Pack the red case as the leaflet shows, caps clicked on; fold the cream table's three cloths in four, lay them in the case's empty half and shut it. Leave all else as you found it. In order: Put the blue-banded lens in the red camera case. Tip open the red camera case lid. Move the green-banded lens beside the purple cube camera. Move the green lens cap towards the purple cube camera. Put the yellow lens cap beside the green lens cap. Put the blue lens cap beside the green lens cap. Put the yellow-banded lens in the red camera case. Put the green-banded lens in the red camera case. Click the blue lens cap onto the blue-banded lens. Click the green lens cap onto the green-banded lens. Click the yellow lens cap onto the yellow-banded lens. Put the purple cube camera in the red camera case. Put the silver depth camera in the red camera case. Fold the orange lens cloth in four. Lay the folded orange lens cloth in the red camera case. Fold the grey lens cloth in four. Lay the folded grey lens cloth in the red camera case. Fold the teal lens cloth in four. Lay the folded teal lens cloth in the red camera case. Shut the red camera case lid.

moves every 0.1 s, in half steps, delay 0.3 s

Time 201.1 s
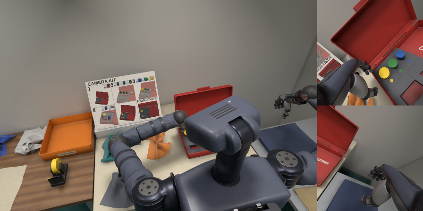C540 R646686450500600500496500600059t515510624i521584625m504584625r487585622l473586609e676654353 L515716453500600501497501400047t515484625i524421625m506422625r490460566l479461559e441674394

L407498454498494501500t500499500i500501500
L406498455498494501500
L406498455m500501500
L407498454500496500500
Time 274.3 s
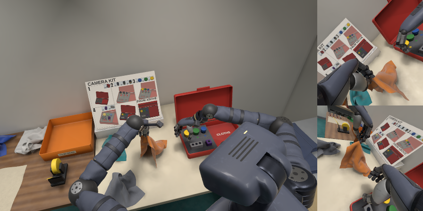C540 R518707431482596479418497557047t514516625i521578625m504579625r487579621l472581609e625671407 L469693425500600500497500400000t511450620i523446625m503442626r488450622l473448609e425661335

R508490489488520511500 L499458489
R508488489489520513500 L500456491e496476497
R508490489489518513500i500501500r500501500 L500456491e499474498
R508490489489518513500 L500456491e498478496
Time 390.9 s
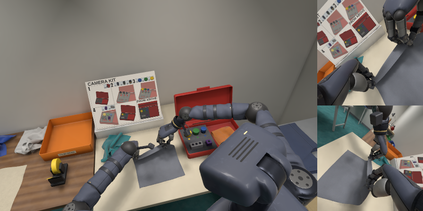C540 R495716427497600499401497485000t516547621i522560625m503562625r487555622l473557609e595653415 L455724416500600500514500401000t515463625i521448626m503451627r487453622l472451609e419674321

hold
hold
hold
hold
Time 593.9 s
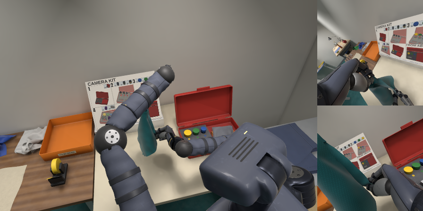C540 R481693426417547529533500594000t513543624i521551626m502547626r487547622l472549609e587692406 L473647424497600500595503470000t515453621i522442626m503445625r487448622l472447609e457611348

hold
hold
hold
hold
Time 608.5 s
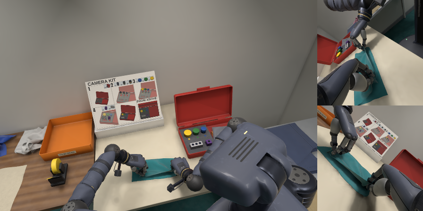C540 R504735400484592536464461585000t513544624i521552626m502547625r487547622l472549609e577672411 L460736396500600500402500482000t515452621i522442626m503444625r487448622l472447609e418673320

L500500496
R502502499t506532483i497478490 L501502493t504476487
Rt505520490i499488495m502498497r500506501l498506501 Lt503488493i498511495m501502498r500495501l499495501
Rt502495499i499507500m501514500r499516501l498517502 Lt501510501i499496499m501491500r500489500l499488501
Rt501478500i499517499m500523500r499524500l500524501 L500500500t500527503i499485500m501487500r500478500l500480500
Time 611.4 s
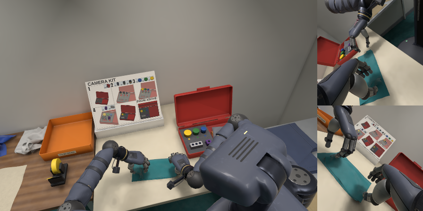C540 R504727400484592536464461585040t515519624i521575625m504575625r487575621l473577609e578667412 L459727395500600500402500482041t515481624i521425625m504425625r487426622l473423610e417669319

R489488506493472495500t500496500i500504500m500504500r500504500l500504500e532462510 L483470493e492484486
R489488506492470493500e536460508 L480468493500498500500e493476490
R488488507492470493500t500496500i500503500m500503500r500504500l500503500e535464506 L480468493e493482488
R488488507492470493500l500502500e535468506 L480470493500498500500
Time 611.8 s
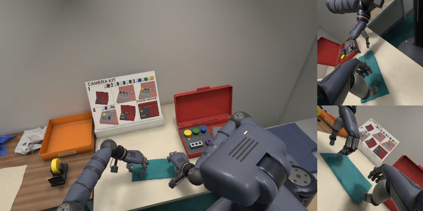C540 R502725400482593531452464580045t515517624i521577625m504577625r487577621l473580609e583661414 L457723394500600500402500481041t515481624i521425625m504425625r487426622l473423610e415667317

R488488507493470495500t500496500i500504500m500503500r500504500l500503500e533466503 L479472491500496500500
R488488507493470495500l500503500 L476472490500496500500
R488490507492470493500t500497500i500503500m500504500r500503500l500503500 L476474490500496500500
R486492508492470493500i500502500l500502500 L473476492500494500500
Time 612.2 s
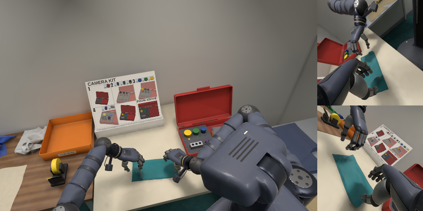C540 R500723401482596522433472569052t515513624i521580625m504581625r487582621l472583609e590653415 L453717393500600501402500480041t515481624i521425625m504425625r487426622l473423610e414663314

R481496508494470494500t500497500i500503500m500503500r500503500l500503500 L472478490498494501500
R474502507496470493500l500502500 L471480488498494501500
R472508506496470493500t500497500i500503500m500503500r500503500l500502500 L470480487500492500500
R470512507497470490500 L468482487500492500500
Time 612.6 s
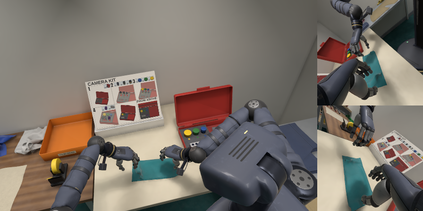C540 R497721402483598513420478555059t515510624i521584625m504584625r487585621l472587609e593649415 L448712391500600501403500476041t515481624i521425625m504425625r487426622l473423610e413662311

R468512508497470490500t500497500i500503500m500503500r500503500l500502499e459462490 L469480489500494500500
R467512506498470492500e449456486 L469480489500494500500
R469512505498470492500t500497500i500503500m500503500r500503500l500503499e445454482 L469480489500494500500
R469512505498470492500e435452476 L471480488500494500500
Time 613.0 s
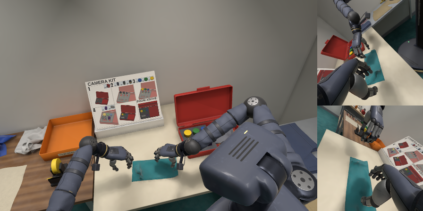C540 R491723404487599507407486533065t515507624i521587625m504587625r487588621l472590609e587641413 L441707388500600500404500471041t515481624i521425625m504425625r487426622l473423610e411660306

R470510507498474492500e428450468 L474482489500494500500
R480504506498484496500e462480484 L482490492
R492500502500494500500e509520509
Re536550524
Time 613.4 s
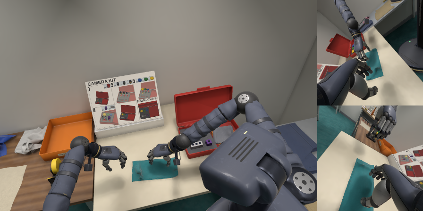C540 R484726405493600503401492512071t515504624i521590625m504590625r487591621l472592608e573631408 L434703386500600500406500467041t515481624i521425625m504425625r487426622l473423610e411659302

Re541560526
Re539564522
Re535570518
Re534570513 L499500498
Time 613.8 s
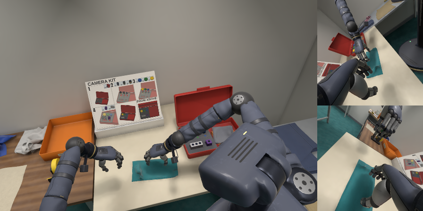C540 R482726405493600502400493507071t515504624i521590625m504591625r487591621l472592608e577638411 L433702385500600500406500466041t515481624i521425625m504425625r487426622l473423610e410659302

Rt500499500l500501500e530568509 L500498500
R493504504498492496500t500498500i500501500m500501500r500501500e505548504 L492492498500498500500
R479508507499480494500t500499500e474520498 L480486493500496500500
R472510503499476494500t500498500i499502500m500502500r500502500l500502499e468508495 L475486491500494500500
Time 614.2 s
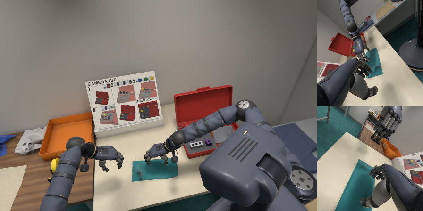C540 R482726405493600502400493507071t515504624i521590625m504591625r487591621l472592608e584653414 L433702385500600500406500466041t515481624i521425625m504425625r487426622l473423610e410659302

R479508502500482496500 L479490491
R489504501499490498500 L491492496500498500500
L500496500
hold
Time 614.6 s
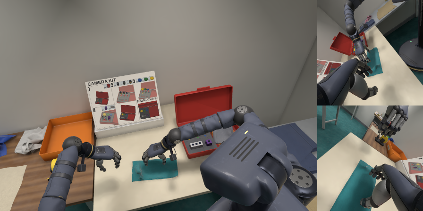C540 R478728406497600500400497494074t515502624i521592625m504592625r487593621l473592608e579657413 L429700384500600500407500463041t515481624i521425625m504425625r487426622l473423610e410657300

hold
R500506500
R500512500
R502520499
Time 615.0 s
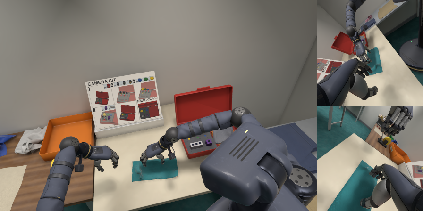C540 R478728406498600500400498492076t515501624i521592625m504593625r487593621l473591608e579657413 L428699383500600500407500462041t515481624i521425625m504425625r487426622l473423610e410657300

R502524499
R502526499
R500524500
R500518500
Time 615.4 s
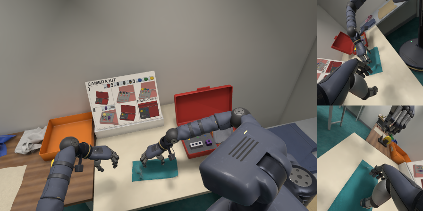C540 R478732406498600500400498492076t515501624i521592625m504593625r487593621l473591608e578660413 L428699383500600500407500462041t515481624i521425625m504425625r487426622l473423610e410657300

R502512499
hold
R500502500
hold
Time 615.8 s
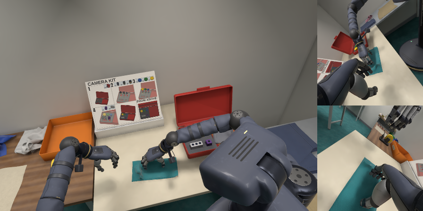C540 R478736406498600500400498492076t515501624i521592625m504593625r487593621l473591608e578662413 L428699383500600500407500462041t515481624i521425625m504425625r487426622l473423610e410657300

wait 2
R500504500
R500508500
R500510500
R500510500
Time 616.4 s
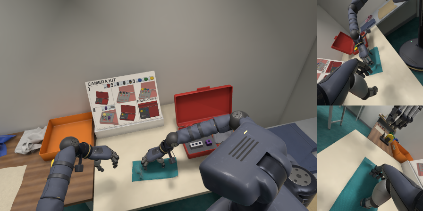C540 R478737406498600500400498492076t515501624i521592625m504593625r487593621l473591608e578663413 L428699383500600500407500462041t515481624i521425625m504425625r487426622l473423610e410657300

R502510499
R502512499
hold
R503512501t501502500i500498500r500497500l500501500
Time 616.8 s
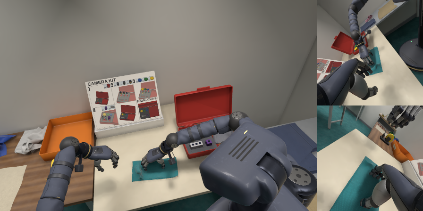C540 R477738406498600500400498492076t515501624i521592625m504593625r487593621l473591608e577664412 L428699383500600500407500462041t515481624i521425625m504425625r487426622l473423610e410657300

Rt501508501i500495501m500498501r500493500l500497501
Rt501515501i500491501m500496500
Rt501518500i500491500m500495500r500495500l500496501
Rt501519500i500492500m500495500
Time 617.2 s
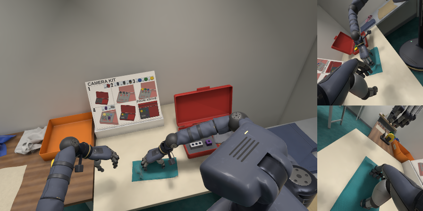C540 R477739406498600500400498492076t514500624i521591625m504593625r487592621l473591608e577664412 L428699383500600500407500462041t515481624i521425625m504425625r487426622l473423610e410657300

R500512500t502524498i500490499m500493500r500496500l500496500
R500510500t502517498m500493499r500495500l499498500
Rt501508499i500497500m500496500r500497500
Rt500491501i500506500m500501500r500502500l500502500
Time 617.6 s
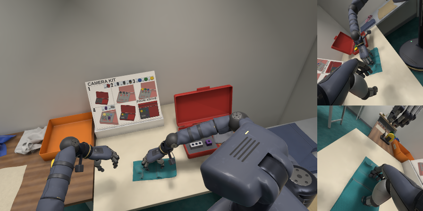C540 R478738406499600500400499492056t514512624i520581625m504587625r487585621l473587610e577664412 L428699383500600500407500462041t515481624i521425625m504425625r487426622l473423610e410657300

Rt499483502i501510501m500504501r500505500l500504500
Rt499482501i501510500m500504500
Rt500483500
Rt501486500i500502500
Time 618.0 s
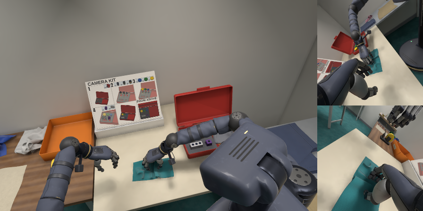C540 R477738406498600500400498492043t515522623i520579625m504583625r487583621l472586610e577664412 L428699383500600500407500462041t515481624i521425625m504425625r487426622l473423610e410657300

Rt501489500
Rt501498500i500499500r500498500l500498500
Rt501512500i500495500m500498500r500495500l500494500
R503512501t502526498i499489500m500495500
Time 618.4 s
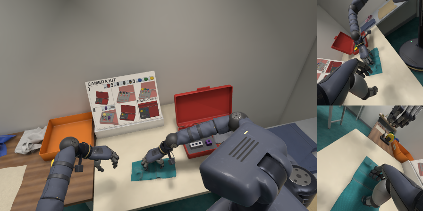C540 R477738406498600500400498492064t514507624i521587625m504586625r487586621l472589609e577664412 L428699383500600500407500462041t515481624i521425625m504425625r487426622l473423610e410657300

Rt503538494i499483499m500491499
Rt503534493i499485498m500491499r500496500l500498500
R502510499t501517496i500489498m500491499r500492500l500493500
R504508500t499502500m500493500r500490500
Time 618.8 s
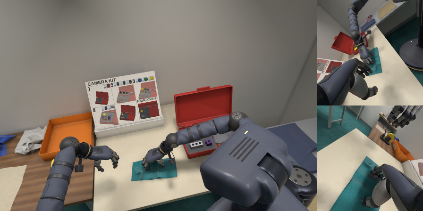C540 R478738406498600500400498492050t515516624i521580626m504583625r487582621l472583610e577664412 L428699383500600500407500462041t515481624i521425625m504425625r487426622l473423610e410657300

Rt499491504i501500501m500498501r500495500
Rt498481505i501508501m500504501r500503500l500503500
Rt499476504i500512501m500508501r500508500l500507500
Rt499478502i500512501m500508501
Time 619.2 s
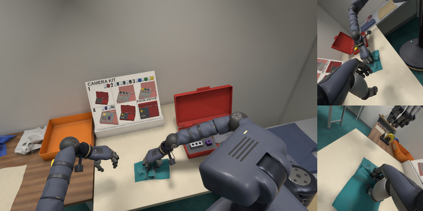C540 R477739406497600500400497492014t517540619i520567624m504572624r487573621l472576610e577664412 L428699383500600500407500462041t515481624i521425625m504425625r487426622l473423610e410657300

Rt499479502i500508501
Rt500482501i500503500
Rt500486501i500500501
Rt500496501i500497500m500498500r500498500l500498500
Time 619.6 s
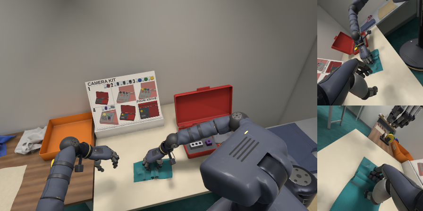C540 R477738406497600500400497492040t515523623i521578625m504579625r487579621l472582610e577664412 L428699383500600500407500462041t515481624i521425625m504425625r487426622l473423610e410657300

Rt501510500m500499500r500495500l500495500
Rt501523498i500492499m500496500
Rt503535493i500487498m500493499
Rt503536490i500484497m500491498r500498500l500498500
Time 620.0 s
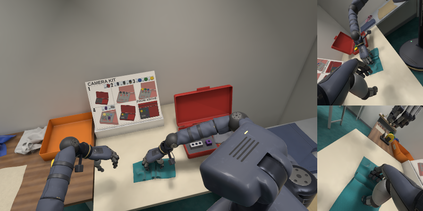C540 R477738406498600500400498492055t515510624i521580626m504580625r487580621l472582610e577664412 L428699383500600500407500462041t515481624i521425625m504425625r487426622l473423610e410657300

Rt502520494m500491499r500494500l500494500
Rt500501501i500495500r500492500l500492500
R504508498t499492504i500499501r500492500l500492500
R502510499t499491504m500499501r500494500l501494500
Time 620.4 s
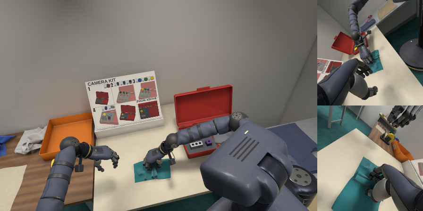C540 R477739406498600500400498492008t517545618i521566623m504571623r487575621l472577610e577664412 L428699383500600500407500462041t515481624i521425625m504425625r487426622l473423610e410657300

R503512501t499492503i500501501r500496500l501496500
Rt499494502i500502501r500497500
R504514500t499494502l500498500
Ri500503501
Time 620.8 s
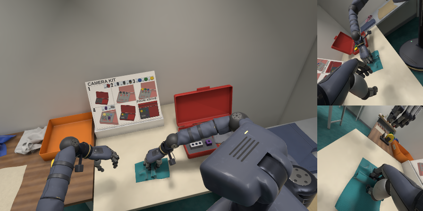C540 R477739406497600500400497492011t516540621i521564624m504568624r487567622l472568610e577664412 L428699383500600500407500462041t515481624i521425625m504425625r487426622l473423610e410657300

Rt499491502i500505501m500502501r500502500l500502500
Rt499486502i500508501m500505501r500507500l500507500
Rt499483502i500510501m500507501r500510500l500510500
Rt500483502i500509501m500507501r500509500l500509500
R504514500t500484502i500507501m499506501
